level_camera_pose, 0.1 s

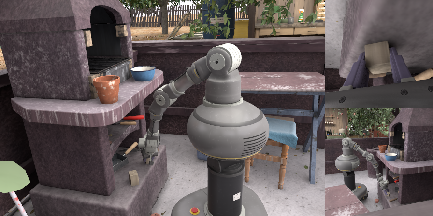R -142 890 1472, -18 82 54, -95 0 -32, 39. Camera 918, -2 35 94, 100 6 0
R464723618482582554405500468039

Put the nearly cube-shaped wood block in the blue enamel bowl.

R465717618482582554405500468029
